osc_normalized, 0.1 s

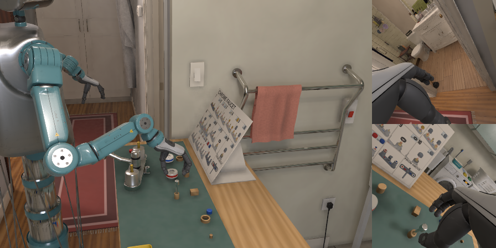R 386 -438 120, 5 -3 -100, 85 -52 6, 48, tips 15 15 124, 24 78 125, 6 78 125. L 371 335 162, 0 0 -100, -98 -20 0, 96, tips 15 12 123, 21 -106 124, 4 -106 125. Base. Camera -210 -1383 780, 52 76 -39, 83 -55 2

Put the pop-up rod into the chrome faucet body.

[0.003, -0.008, -0.001, -0.004, 0.003, 0.005, 0.00, 0.000, 0.000, 0.000, 0.000, 0.000, 0.000, 0.000, 0.000, 0.000, 0.000, 0.000, 0.000, 0.000, 0.000, 0.000, -1.00, 0.000, 0.000, 0.000, 0.000, 0.000, 0.000, 0.000, 0.000, 0.000, 0.000, 0.000, 0.000]
